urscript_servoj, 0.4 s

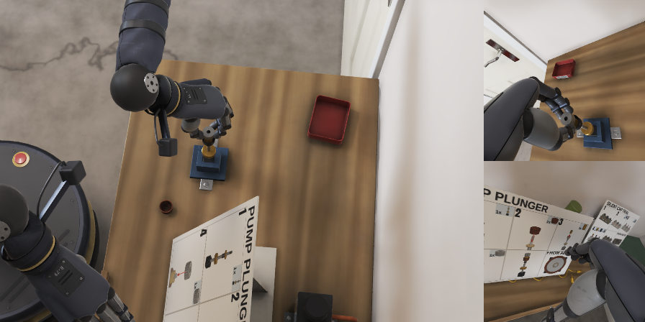R joints 97 14 -74 81 -120 93 -118, 622 -8 311, 0 0 -100, 100 0 0, 96, tips 15 -12 123, 21 106 124, 4 106 125, -13 107 122, -28 104 102. L joints 87 60 -88 115 53 -104 111, 515 341 149, 1 0 -100, -50 -87 0, 13, tips 15 -33 124, 24 -62 125, 6 -61 125, -10 -42 56, -22 -42 51. Torso joints 717. Base. Camera 927 -73 1360, -25 31 -92, 77 64 1
servoj([1.6949, 0.2500, -1.2830, 1.4143, -2.0914, 1.6224, -2.0650]) # right
rq_move(0) # right
set_thumb([0.015, -0.012, 0.123]) # right
set_index([0.021, 0.106, 0.124]) # right
set_middle([0.004, 0.106, 0.125]) # right
set_ring([-0.013, 0.107, 0.122]) # right
set_little([-0.028, 0.104, 0.102]) # right
servoj([1.5099, 1.0451, -1.5421, 1.9997, 0.9300, -1.8104, 1.9346]) # left
rq_move(220) # left
set_thumb([0.015, -0.033, 0.124]) # left
set_index([0.024, -0.062, 0.125]) # left
set_middle([0.006, -0.061, 0.125]) # left
set_ring([-0.010, -0.042, 0.056]) # left
set_little([-0.022, -0.042, 0.051]) # left
set_torso([0.717])
set_base([0.000, 0.000, 0.0000])

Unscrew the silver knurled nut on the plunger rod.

servoj([1.7021, 0.2495, -1.2911, 1.4152, -2.0847, 1.6194, -2.0601]) # right
servoj([1.6095, 1.0310, -1.6635, 1.9873, 0.9793, -1.7908, 1.9785]) # left
rq_move(211) # left
set_thumb([0.014, -0.031, 0.124]) # left
set_index([0.023, -0.064, 0.125]) # left
set_middle([0.006, -0.063, 0.125]) # left
set_ring([-0.011, -0.042, 0.056]) # left
set_base([0.000, 0.000, -0.0002])
